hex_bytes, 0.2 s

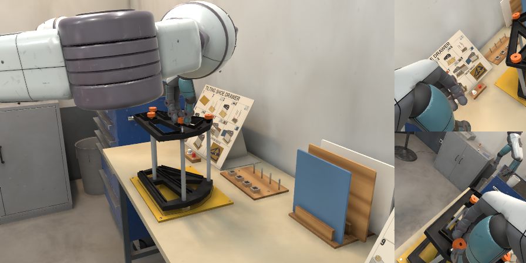R -45 247 937, 0 100 0, -63 0 78, 17, tips 21 40 153, 34 76 154, 9 77 154. L -274 219 1345, -1 100 1, -99 -1 -15, 29, tips 21 -34 153, 34 -83 155, 9 -83 154. Base. Camera 547, 0 30 96, 100 1 0

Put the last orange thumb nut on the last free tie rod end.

800800807800800800FCB800800800800800800800800800800800800800800800C24800800800800800800800800800800800800
